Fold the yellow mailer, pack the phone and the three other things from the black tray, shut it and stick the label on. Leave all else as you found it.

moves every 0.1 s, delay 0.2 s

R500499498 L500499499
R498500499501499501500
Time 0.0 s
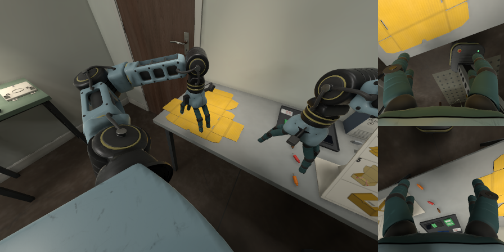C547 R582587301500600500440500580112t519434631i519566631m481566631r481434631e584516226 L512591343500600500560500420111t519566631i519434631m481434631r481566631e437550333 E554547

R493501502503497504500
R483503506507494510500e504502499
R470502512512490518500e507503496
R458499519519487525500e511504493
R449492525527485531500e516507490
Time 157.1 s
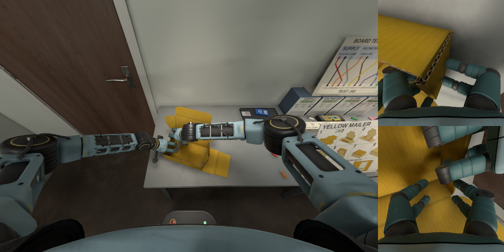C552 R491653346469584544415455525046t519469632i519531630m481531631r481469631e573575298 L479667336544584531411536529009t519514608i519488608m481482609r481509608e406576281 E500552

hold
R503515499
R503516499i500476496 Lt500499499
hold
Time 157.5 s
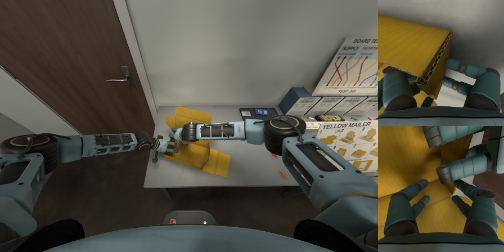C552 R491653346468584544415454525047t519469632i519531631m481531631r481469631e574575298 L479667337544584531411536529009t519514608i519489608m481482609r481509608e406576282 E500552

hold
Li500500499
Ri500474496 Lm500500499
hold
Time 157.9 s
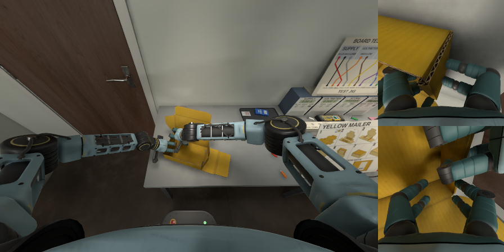C552 R491653346468584544415454525048t519469632i519533631m481531631r481469631e574575298 L479667337544584531411536529009t519514608i519488608m481483609r481509608e406576282 E500552

Ri500473496
hold
hold
Ri500472496 Lt500498499m500500501
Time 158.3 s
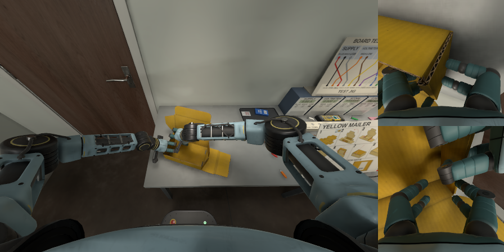C552 R491653346468584544415454525048t519469632i519533631m481531631r481469631e574575298 L479666337544584531411536529009t519514608i519488608m481482608r481509608e406576282 E500552

R502515499500500494500
R503515499501500496500i500471495
R503516498501500498500i500470495 Lm500502500
R504517498502500500500 Lm500503500
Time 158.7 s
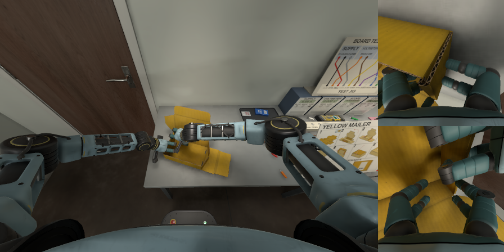C552 R491653346467583544415453525049t519469632i519534631m481531631r481469631e574575298 L479666336544584531411536529009t519513608i519488608m481482609r481509608e406576282 E500552

R504517498502500501500i500469494 Li500501500
R504517498502500501500
R504516499502500501500
R504516499502500501500i500467493 Lm500502499
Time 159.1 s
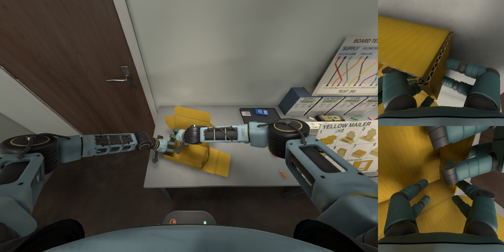C552 R492654345461579547419446524050t519469632i519535632m481531631r481469631e578577296 L479666336544584531411536529008t519513607i519488608m481484610r481509608e406576282 E500552

R504516499502500501500 Li500500501
Ri500466492 Lm500503499
Ri500465491
R502513499i500464491
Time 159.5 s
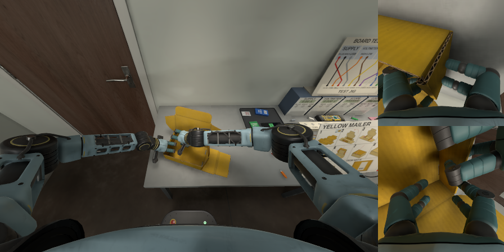C552 R492655345455575548423440522051t519469632i519535632m481531631r481469631e581580294 L479666336544584531411536529008t519513607i519488608m481484610r481509608e406576282 E500552

Ri500463490
Li500500499
Ri500462489 Lm500503498
Ri500461489 Lm500504498
hold
Ri500461488
Ri500460487
hold
R503515499i500459486
R503516499 Lm500504497
hold
R503516499i500459486
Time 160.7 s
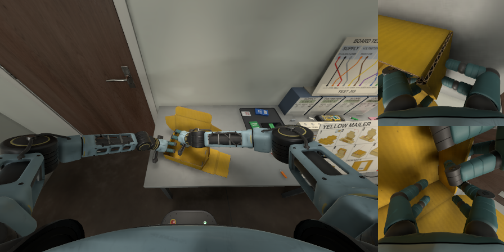C552 R492655345455575549424439522049t519469632i519534632m481531631r481469631e581581294 L479666336544584531411536529009t519513607i519488608m481484610r481509608e406576282 E500552

R503516499 Lm500505497
R503517499i500458485
hold
hold
hold
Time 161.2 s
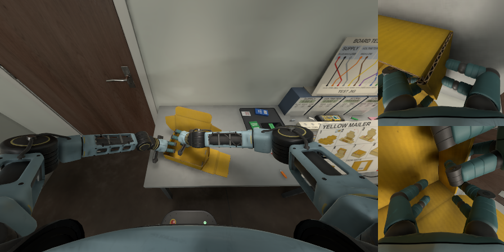C552 R492656346454574549424439522050t519469632i519535631m481531631r481469631e581581294 L479666337544584531411536529009t519514608i519488608m481484610r481509608e406576282 E500552

hold
R503517499i500457485
Lm500505496
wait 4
R503515499
R503513499
R502511499
R502509499
hold
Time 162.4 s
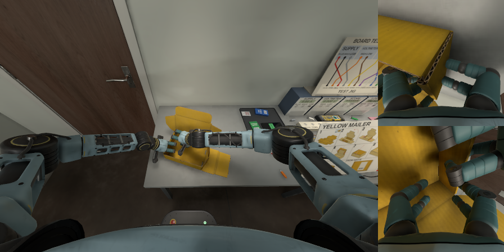C552 R492655345454574549424439522050t519469632i519535631m481531631r481469631e581581294 L479666336544584530411536529009t519514607i519488608m481485609r481509608e406576282 E500552

hold
Lm500506496
R504511498
Ri500460486
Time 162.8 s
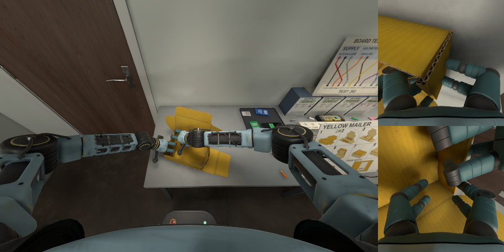C552 R492655345455575549423440522048t519469632i519533631m481531631r481469631e581580294 L479666336544584531411536529008t519513607i519488608m481484609r481509608e406576281 E500552

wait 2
L499501500499499499500
L499503500499499498500
L499506500
L500508500
L500509500m500507495
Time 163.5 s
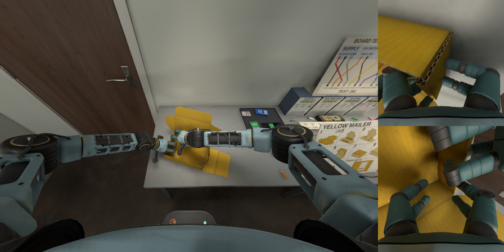C552 R492655345456575549423440522048t519469632i519533631m481531631r481469631e581580294 L479667336545584530412537529008t519513607i519488608m481484609r481509608e406576281 E500552

Ri500461487
Lt500499501
Lm500508496
hold
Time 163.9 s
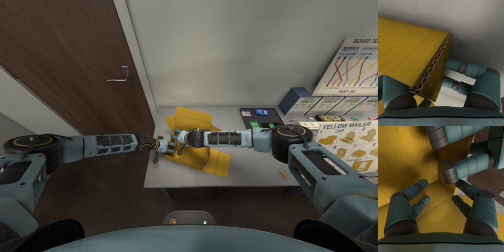C552 R492655345456575549423440522048t519469632i519533631m481531631r481469631e581580294 L480668337545584530412537529008t519513607i519488608m481484609r481509608e407577282 E500552

L499505500t500499501
hold
L499506500
hold
Ri500461488 Lm500509497
hold
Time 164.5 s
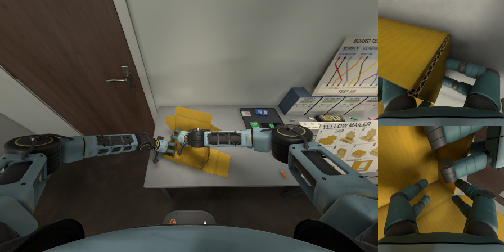C552 R492655345456575549423440522048t519469632i519533631m481531631r481469631e580580294 L479669337545584530412537529009t519513608i519488608m481484609r481509608e407577282 E500552

hold
Li500500501
R504509498t500494499i500466490m500506500r500494500 Lt500501501i500499501m500505497r500496501
R504500496t500487500i500474495m500514500r500487500 L499503500m500502499
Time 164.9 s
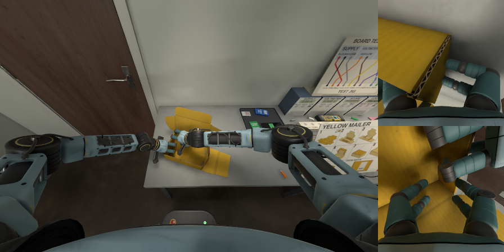C552 R492655345456575549423440522048t519469632i519533631m481531631r481469631e580580294 L479669337545584530412537529009t519514608i519488608m481485610r481509608e407577282 E500552

R505489494i500476496m500513500 L499502500m500501499r500496501
R507476490t500492500i500477496 L499500499t500498499i500504498m500506497r500498498
R509466488i500493499 L500499499t500495497i500508495m500511494r500495495
R512458484i500522503 Lt500493496i500511493m500514491r500491492
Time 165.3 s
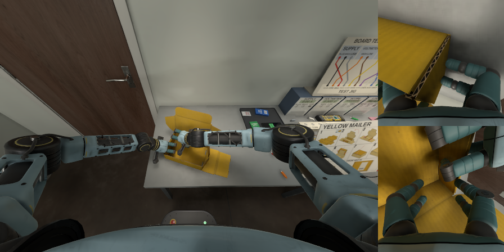C552 R493653344458577548422442523046t519457632i519519630m481542631r481458631e583578294 L479669336545584530412537528010t519514609i519487609m481483610r481507609e407577281 E500552

R518457480500499497500i500529503e525472501 Li500509494
R531468475499497491500i500525501 Lr500490492
R545482473498494485500i500515500 Li500507495m500510493
R555496472498492481500
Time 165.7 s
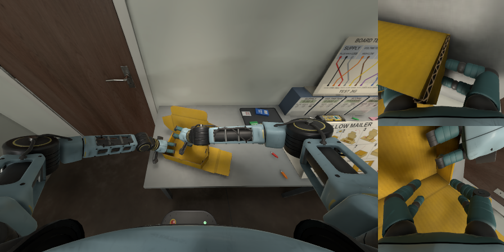C552 R497639338459577548420444522062t519456631i519534632m481544631r481456631e591570293 L479668336545584530412537528004t519512608i519491607m481487609r481507609e406576280 E500552

R560502472497491479500 L501500498
R561504472497491478500e528477488 L501500493500496500500
R561505471497491477500e526479487 L501500488500491500500
R561505471497491477500e524480486 L501500484500487500500
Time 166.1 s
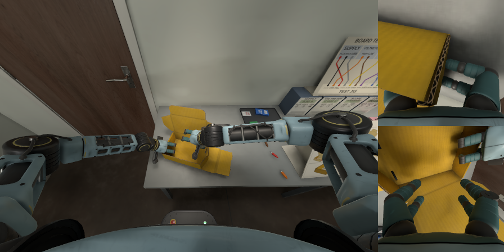C552 R515637329472585544409462515072t519456631i519544631m481544631r481456631e602562290 L479669335545584530412538528004t519512608i519491607m481487609r481507608e406577280 E500552

R561505471497491477500 L502500483500486500500
R561505471497491477500 L502499484500485500500
R558506473497491478500 L503499484500486500500
R542504480497494484500 L503500484500486500500
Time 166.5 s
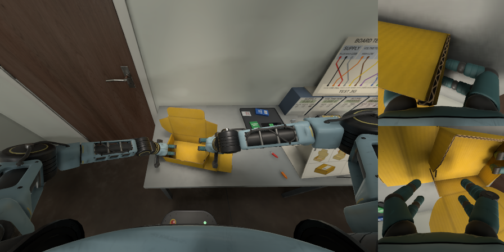C552 R536639320490591540401487505073t519456631i519544631m481544631r481456631e611556284 L479669331540584536408537515004t519512608i519491607m481487609r481507608e404582275 E500552

L503500485500487500500
L502500489501490500500
hold
R500500499
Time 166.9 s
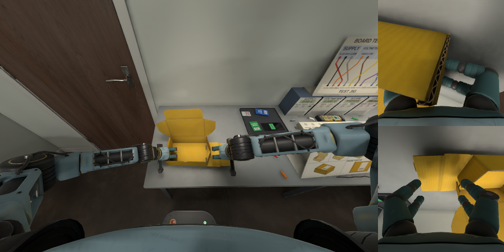C552 R549641314502593537400503498073t519456631i519544631m481544631r481456631e615555281 L480669326533585542407537500004t519512608i519491607m481487609r481507608e403586270 E500552

L501500499500500499500
hold
hold
Lt500495496i500506496m500509494r500490491
